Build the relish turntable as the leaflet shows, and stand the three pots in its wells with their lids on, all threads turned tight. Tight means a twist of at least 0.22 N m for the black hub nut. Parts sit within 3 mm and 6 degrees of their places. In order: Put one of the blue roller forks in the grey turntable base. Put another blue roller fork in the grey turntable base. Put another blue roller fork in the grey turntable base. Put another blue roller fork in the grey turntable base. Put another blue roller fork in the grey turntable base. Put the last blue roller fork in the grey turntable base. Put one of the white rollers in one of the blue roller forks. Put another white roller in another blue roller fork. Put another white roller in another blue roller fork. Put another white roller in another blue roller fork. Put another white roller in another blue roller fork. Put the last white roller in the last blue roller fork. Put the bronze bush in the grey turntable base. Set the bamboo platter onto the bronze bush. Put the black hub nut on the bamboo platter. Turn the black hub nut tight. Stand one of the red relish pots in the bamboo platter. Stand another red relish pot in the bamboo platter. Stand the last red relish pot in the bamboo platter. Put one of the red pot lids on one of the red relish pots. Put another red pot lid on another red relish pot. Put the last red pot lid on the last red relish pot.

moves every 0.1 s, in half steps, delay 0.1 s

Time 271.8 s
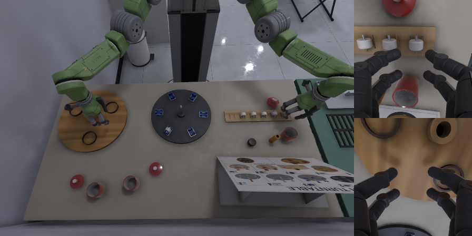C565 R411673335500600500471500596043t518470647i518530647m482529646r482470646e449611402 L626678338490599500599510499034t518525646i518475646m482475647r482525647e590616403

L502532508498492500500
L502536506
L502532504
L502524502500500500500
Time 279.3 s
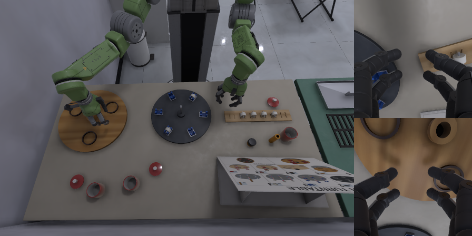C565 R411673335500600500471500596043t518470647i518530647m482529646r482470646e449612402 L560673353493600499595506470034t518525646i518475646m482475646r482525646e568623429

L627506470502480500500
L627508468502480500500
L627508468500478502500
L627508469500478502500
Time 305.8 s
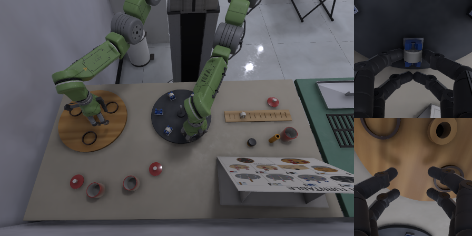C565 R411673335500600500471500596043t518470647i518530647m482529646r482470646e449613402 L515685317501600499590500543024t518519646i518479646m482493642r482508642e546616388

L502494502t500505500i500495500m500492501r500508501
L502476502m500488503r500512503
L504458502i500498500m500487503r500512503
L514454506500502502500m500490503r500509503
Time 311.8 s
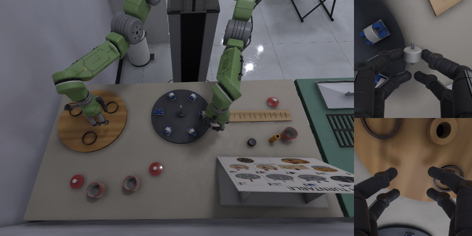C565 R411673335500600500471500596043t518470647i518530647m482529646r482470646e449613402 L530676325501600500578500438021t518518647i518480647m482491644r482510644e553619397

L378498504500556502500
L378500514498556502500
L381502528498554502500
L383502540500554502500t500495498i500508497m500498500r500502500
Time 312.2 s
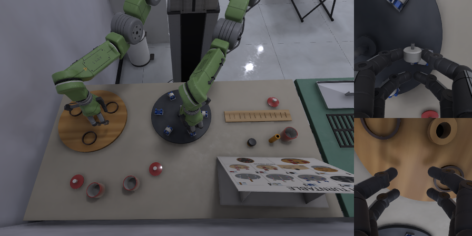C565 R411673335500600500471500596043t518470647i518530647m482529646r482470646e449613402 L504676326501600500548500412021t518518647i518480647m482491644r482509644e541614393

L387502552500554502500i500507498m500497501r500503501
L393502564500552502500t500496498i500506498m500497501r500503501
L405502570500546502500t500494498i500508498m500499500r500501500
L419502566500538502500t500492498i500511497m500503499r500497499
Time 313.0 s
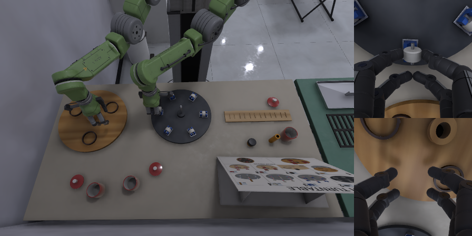C565 R411673335500600500471500596043t518470647i518530647m482529646r482470646e449613402 L469678347500600500493500400021t518517647i518480647m482493643r482507643e526611400

Lt500495498i500508497m500497501r500503501
L502498502i500507498m500496501r500504501
Lt500495498
L502502502m500499500r500501500
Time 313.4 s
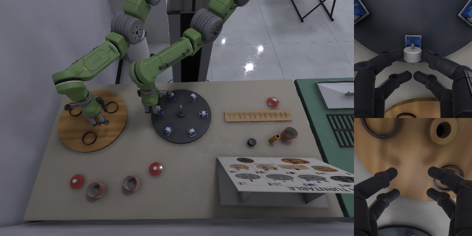C565 R411673335500600500471500596043t518470647i518530647m482529646r482470646e449613402 L469678348500600500492500400021t518518647i518480647m482490644r482510644e526611400

L500510500500498502500t500492497i500511496m500503499r500497499
L500518498t500491497i500513496m500505498r500495498
L500528500i500514495m500505498r500495498
L502530502
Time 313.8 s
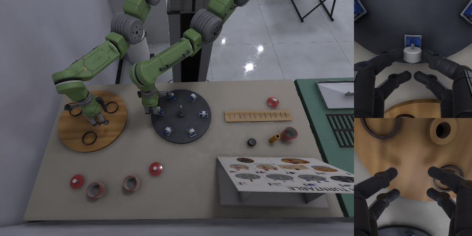C565 R411673335500600500471500596043t518470647i518530647m482529646r482470646e449613402 L468681347499600500493500400021t518517647i518480647m482492643r482508643e526612399

L502522502i500512496m500501500r500499500
L502510502
Lt500492497i500511496m500500501r500501500
Lt500493497m500499500r500501500
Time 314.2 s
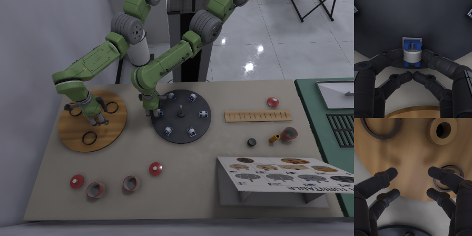C565 R411673335500600500471500596043t518470647i518530647m482529646r482470646e449613402 L468685347499600500493500400021t518517647i518480646m482493643r482507643e526612399

Lt500493498i500510497m500499500
Li500509497r500501501
Lt500496499i500505499
Lt500499500i500501500r500499500
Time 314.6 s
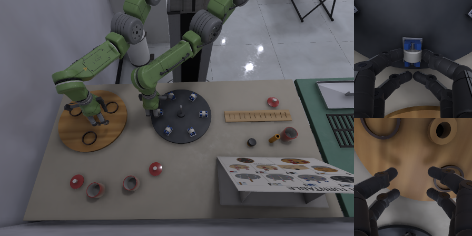C565 R411673335500600500471500596043t518470647i518530647m482529646r482470646e449613402 L468685347499600500493500400021t518518647i518480646m482492643r482509644e526612399

L502498502t500501500i500499500r500500499
Lt500502499i500499499m500499500r500501499
Lt500502500i500498500m500497501r500503500
Lt500503500i500497500r500504501
L502488502t500506500i500494500m500489502r500511502
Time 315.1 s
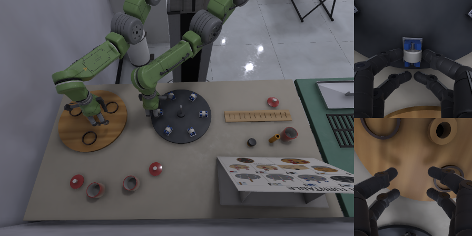C565 R411673335500600500471500596043t518470647i518530647m482529646r482470646e449613402 L468685347499600500493500400027t518521647i518478646m482490644r482511643e526612399

L502468502t500504500i500496500m500488502r500512502
L506452498i500499500m500489502r500511502
L514450492m500493501
L532456483m500496501r500504501
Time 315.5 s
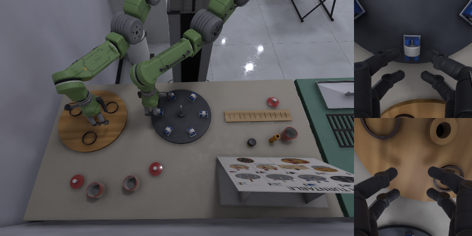C565 R411673335500600500471500596043t518470647i518530647m482529646r482470646e449613402 L469677347499600500493500400034t518525647i518475646m482478646r482523646e527612399

Re498502498 L553460467e524490488
L575466455
L595470448m500499500
L607476446
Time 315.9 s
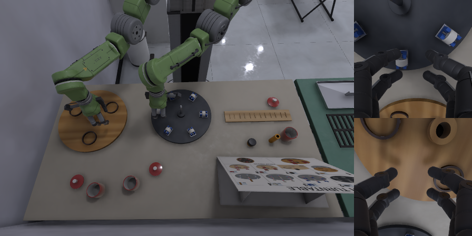C565 R411673335500600500471500596043t518470647i518530647m482529646r482470646e449614402 L483670338499600500493500400034t518525647i518475646m482476647r482524646e534611397

L613480448
L613484452
L615490458
L617492462
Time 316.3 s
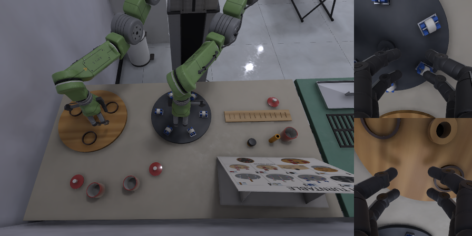C565 R411673335500600500471500596043t518470647i518530647m482529646r482470646e449614402 L506667328499600500493500400034t518525647i518475646m482475647r482524646e545612395

L619496466
L621498468
L621500472
L620502476
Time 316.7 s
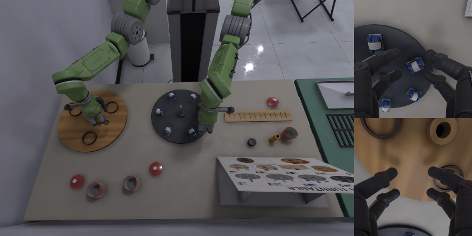C565 R411673335500600500471500596043t518470647i518530647m482529646r482470646e449614402 L531667321499600500493500400034t518525647i518475646m482475647r482524646e555613394

L620502480
L622504482
L622504484
L622504484
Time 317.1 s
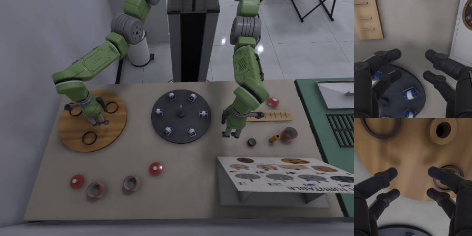C565 R411673335500600500471500596043t518470647i518530647m482529646r482470646e449614402 L556668316499600500493500400034t518525647i518475646m482475647r482524646e564613393

L622504486
L624504488
L622506490
L616504490
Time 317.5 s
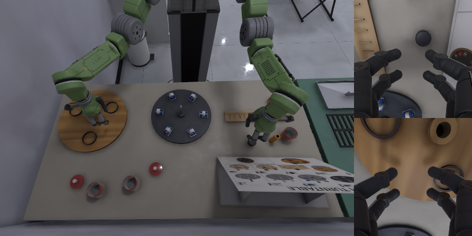C565 R411673335500600500471500596043t518470647i518530647m482529646r482470646e449614402 L581669313498600500493500400034t518525647i518475646m482475647r482524646e574611390

L602504492
L580504496
L552502497
L530500501
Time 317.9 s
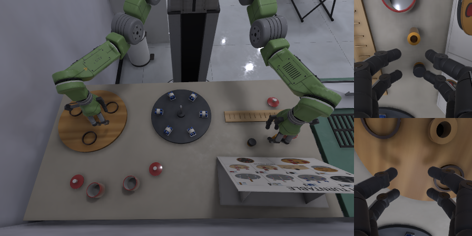C565 R411673335500600500471500596043t518470647i518530647m482529646r482470646e449614402 L599670312499600500493500400034t518525647i518475646m482475647r482524646e581609387

L512498500498500498500
L502498502
hold
hold
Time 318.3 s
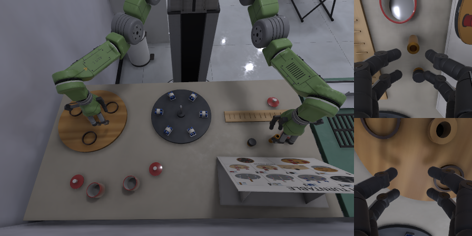C565 R411673335500600500471500596043t518470647i518530647m482529646r482470646e449614402 L600670312499600500493500400034t518525647i518475646m482475647r482524646e581609387

hold
L500516502
L500532500500500498500
L500538502
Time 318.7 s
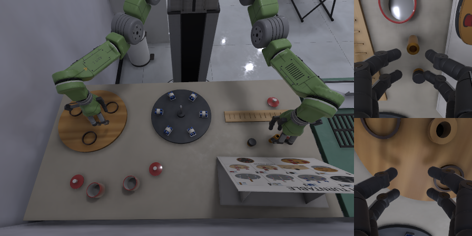C565 R411673335500600500471500596043t518470647i518530647m482529646r482470646e449614402 L600673312500600500493500400034t518525647i518475646m482475647r482524646e581610387

L500532502
L500526502500500500500
L500518502t500497500i500502500m500503500r500498500
L500510502t500491500i500508500m500508500r500493500
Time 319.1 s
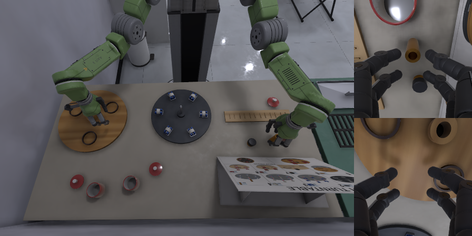C565 R411673335500600500471500596043t518470647i518530647m482529646r482470646e449614402 L600679311500600500493500400033t518524647i518475646m482476647r482524646e581611386

L500506504t500498500i500502500m500502500r500498500
Lt500494498i500508498m500508498r500492498
Lt500497500i500502500m500502500r500499500
Lt500495500i500504500m500504500r500497500
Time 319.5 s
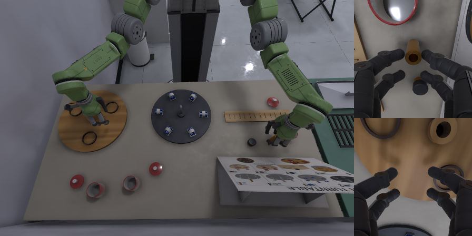C565 R411673335500600500471500596043t518470647i518530647m482529646r482470646e449614402 L600680312500600500493500400019t518517646i518482646m482483646r482518645e581612387

Lt500502500i500498501m500503501r500498501
L502498502r500497501
Lt500502500r500497501
Lt500492498i500509497m500507497r500494497
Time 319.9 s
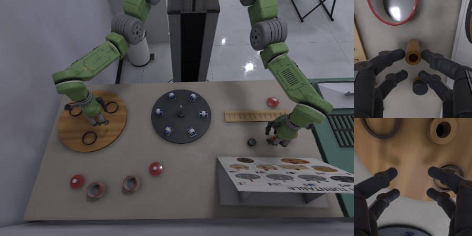C565 R411673335500600500471500596043t518470647i518530647m482529646r482470646e449614402 L600680312500600500493500400023t518519646i518480647m482485647r482516647e581612386

L500498502t500486495i500518493m500515493r500486493
Lt500501500i500500501m500499500r500500501
Lt500497499i500507498m500503500r500496500
L500492502t500490496i500515494m500509497r500491497
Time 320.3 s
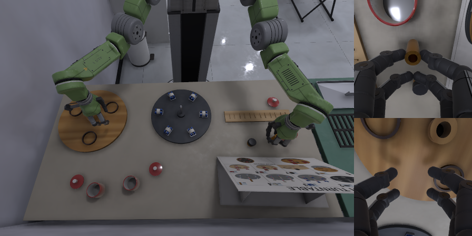C565 R411673335500600500471500596043t518470647i518530647m482529646r482470646e449614402 L600680311500600500493500400018t518517646i518482646m482491645r482510645e581612386

L500484502t500485494i500522490m500518491r500482491
L494472504i500520491m500515492
L484464508t500485494i500520492m500513493r500486493
L462458515t500486494i500519492m500512494r500487494
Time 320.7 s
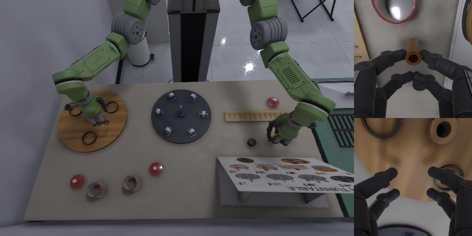C565 R411673335500600500471500596043t518470647i518530647m482529646r482470646e449614402 L599675312500600500493500400015t518516646i518484646m482495643r482506643e580611388

L433454525t500487495
L407452532i500518493m500511495r500488495
L387454540t500488495r500489495
L375456544i500517493m500510495r500490495
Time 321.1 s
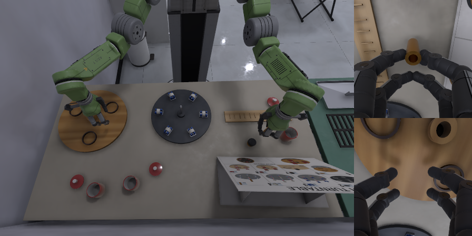C565 R411673335500600500471500596043t518470647i518530647m482529646r482470646e449614402 L581666318501600499493499400016t518516646i518484646m482495643r482506644e573613395

L371460545t500489496i500516494m500510496r500490496
L371466543m500509496r500491496
L371470543i500515494
L371474543t500490496m500508496r500492496
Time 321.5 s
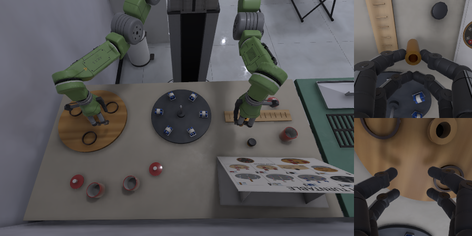C565 R411673335500600500471500596043t518470647i518530647m482529646r482470646e449614402 L555659326501600499493500400016t518516646i518484646m482495644r482506644e564613402

L373476543i500514495m500507497r500493497
L373478543t500491496i500513495r500494497
L373482545t500491497i500512496m500506497
L373484545t500492497
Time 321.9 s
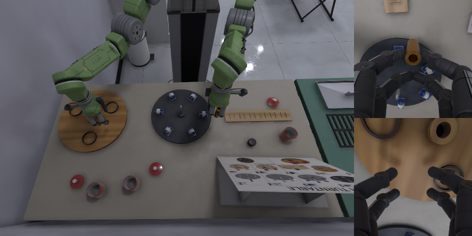C565 R411673335500600500471500596043t518470647i518530647m482529646r482470646e449614402 L528655335501600500493500400016t518516646i518483646m482494644r482506644e555613405

L373488545
L381490542m500505498r500494498
L397494536i500512496r500495498
L421498528
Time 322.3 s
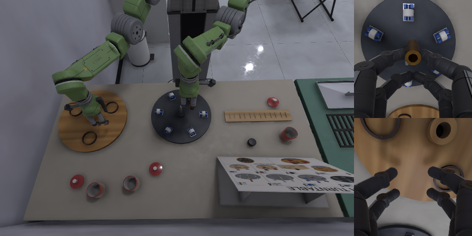C565 R411673335500600500471500596043t518470647i518530647m482529646r482470646e449614402 L503653343501600500493500400016t518516646i518483646m482494644r482507644e545612405

L450498519
L474498511
Lt500493497i500511496m500505498
Lm500504498r500496498
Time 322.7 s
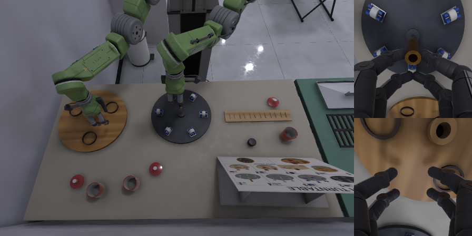C565 R411673335500600500471500596043t518470647i518530647m482529646r482470646e449614402 L496653346501600500493500400016t518516646i518483646m482494644r482507644e542611404

hold
hold
L504506502500500504500t500492497i500512496m500506498r500494498
L504518502500500506500m500506497r500494497
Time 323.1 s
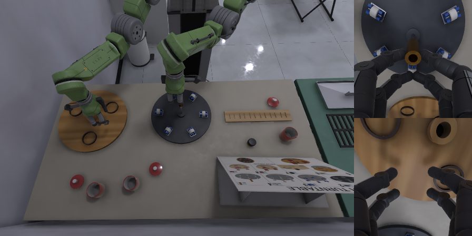C565 R411673335500600500471500596043t518470647i518530647m482529646r482470646e449614402 L496654346499600500493500400016t518516646i518483646m482494644r482507644e542612404

L506540502t500491497
L504556502500500502500
L502562502t500492497
L502558502
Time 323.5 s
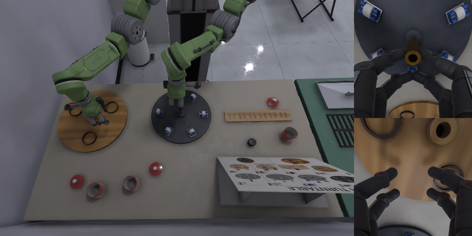C565 R411673335500600500471500596043t518470647i518530647m482529646r482470646e449614402 L496664346498600501493501400016t518516646i518483646m482494644r482506644e544617406

L502546502i500511496m500505498r500495498
L502536504t500493497m500504498r500496498
L502522502
L502514502
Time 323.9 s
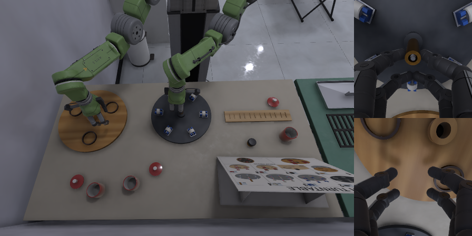C565 R411673335500600500471500596043t518470647i518530647m482529646r482470646e449614402 L496673346498600501493501400017t518516646i518483646m482494644r482507644e544620406

Lm500505498r500495498
L502500502t500492497i500512495m500506498r500494498
Lt500491497i500513495m500506497r500493497
hold
Lt500493498i500510497m500505498r500495498
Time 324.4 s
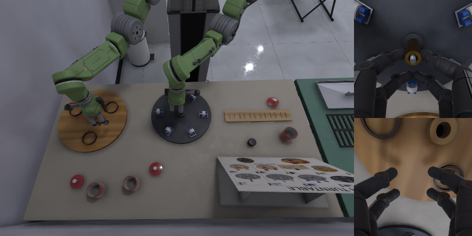C565 R411673335500600500471500596043t518470647i518530647m482529646r482470646e449614402 L496673346497600500493500400018t518517646i518483646m482494644r482507644e545620407

Lt500498499i500503499m500502499r500498499
Lt500501500i500499500m500499500r500501500
L502498502t500501500i500499500m500499500r500502500
Lt500502500i500498500m500498500r500502500
Lt500502500i500498500m500497500r500502500
R500498502 L502494502m500498500
R492496506 L502474502t500507500i500493500m500487501r500512501
R480494510 L504454502t500507500i500493500m500485502r500515502
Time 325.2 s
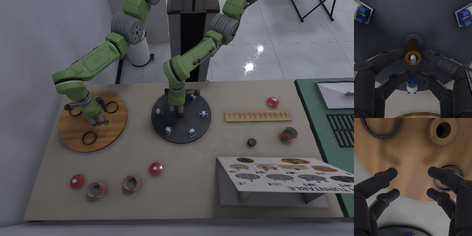C565 R410673335500600500471500596043t518470647i518530647m482529646r482470646e449614402 L496673346498600501493500400023t518520647i518480647m482491644r482510644e544620407

R458494517 L512450498t500505500i500495500m500486502
R438498523 L528460495r500508501
R427502527 L550472485m500496501
R429506525 L575480475
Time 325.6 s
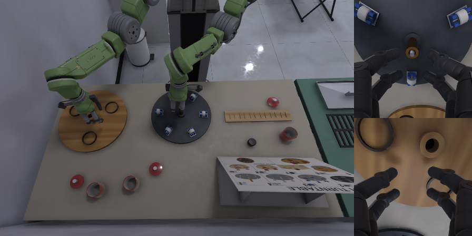C565 R400673338500600500471500596043t518470647i518530647m482529646r482470646e444612401 L500664345497600500493500400035t518526647i518474647m482476646r482524646e546618406

R448514519 L599488466
R468518513 L615492460500500498500m500499500
R486514508 L623498458
R498502504500500502500 L623502458
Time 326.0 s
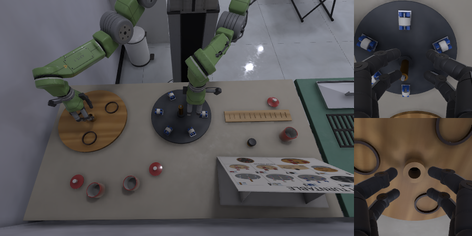C565 R390676341501600500471500596043t518470647i518530647m482529646r482470646e439611401 L520661337497600500493500400035t518526647i518474647m482474647r482525646e555617405

L623508458
R502498502 L621510458500500496500
L621512458
L619514460
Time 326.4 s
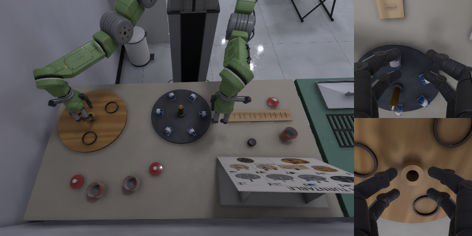C565 R390677341500600500471500596043t518470647i518530647m482529646r482470646e439612401 L545663328498600501493501400035t518526647i518474647m482474647r482525646e562616401

L607516464498500498500
L589516470
L562516481
L540512489498500498500
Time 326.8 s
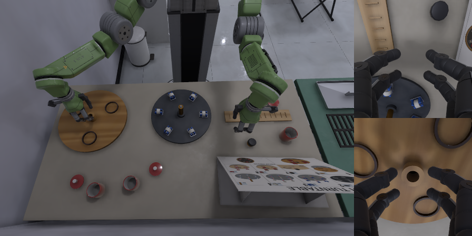C565 R390677341500600500471500596043t518470647i518530647m482529646r482470646e439612401 L566667321499600501493501400035t518526647i518474647m482474647r482525646e568616397

L520508496
hold
hold
hold
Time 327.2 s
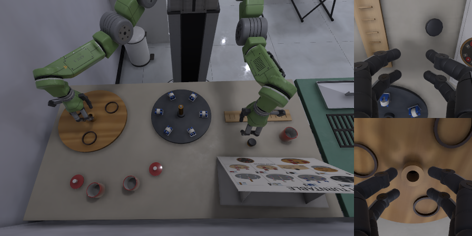C565 R390677341500600500471500596043t518470647i518530647m482529646r482470646e439612401 L569668320500600500493500400035t518526647i518474647m482474647r482525646e569616396

hold
hold
R504496502
hold
hold
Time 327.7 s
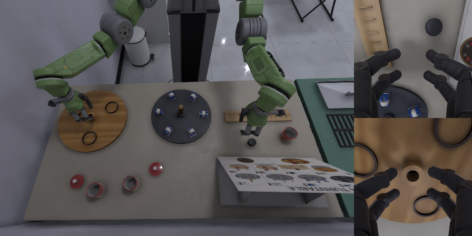C565 R390677341500600500471500596043t518470647i518530647m482529646r482470646e440612401 L569668320500600500493500400035t518526647i518474647m482474647r482525646e569616396

hold
R500514502
R500530502
R500538502
R500534502
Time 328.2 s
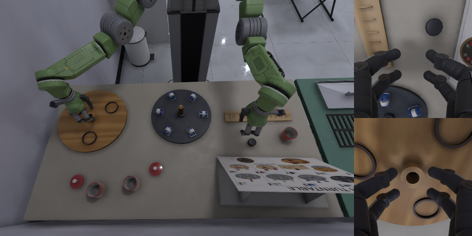C565 R390681342500600500471500596043t518470647i518530647m482529646r482470646e439613401 L569668320500600500493500400035t518526647i518474647m482474647r482525646e569616396

R502526502
R502520502t500503500i500497500m500498500r500502500
R502510502t500509500i500491500m500492500r500508500
R502502502t500512500i500488500m500489500r500511500
